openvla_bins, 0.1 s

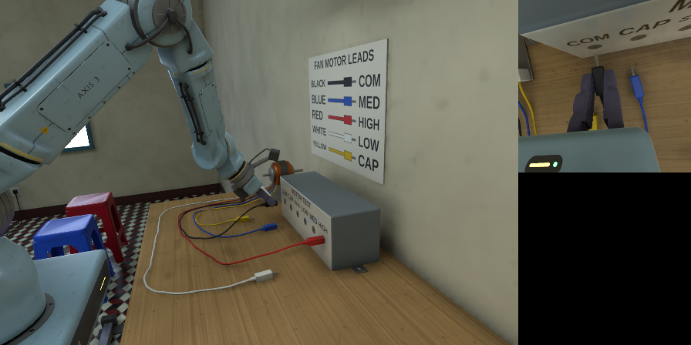R 28 72 825, 68 64 34, 25 24 -94, 11. Camera 342, -7 -96 -26

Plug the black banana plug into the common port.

129 128 128 128 128 128 0
